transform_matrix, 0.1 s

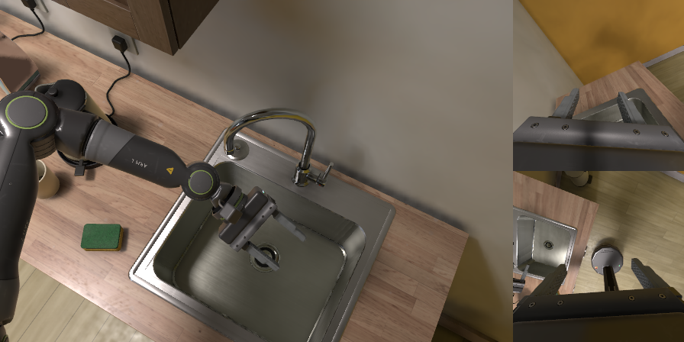R 596 93 1481, 0 0 -100, 0 -100 0, 110. L 507 472 1225, 79 -42 -44, -60 -68 -42, 65. Camera 465 247 2039, -3 42 -91, 100 8 1
right matrix: 1.000 0.000 -0.003 0.596 0.000 -1.000 -0.002 0.093 -0.003 0.002 -1.000 1.481; gripper: 0.110
left matrix: 0.118 -0.595 0.795 0.507 -0.596 -0.683 -0.422 0.472 0.794 -0.424 -0.436 1.225; gripper: 0.065

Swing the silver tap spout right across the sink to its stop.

right matrix: 1.000 -0.001 -0.003 0.597 -0.001 -1.000 -0.002 0.093 -0.003 0.002 -1.000 1.481
left matrix: 0.243 -0.442 0.864 0.502 -0.455 -0.838 -0.300 0.491 0.857 -0.320 -0.405 1.203
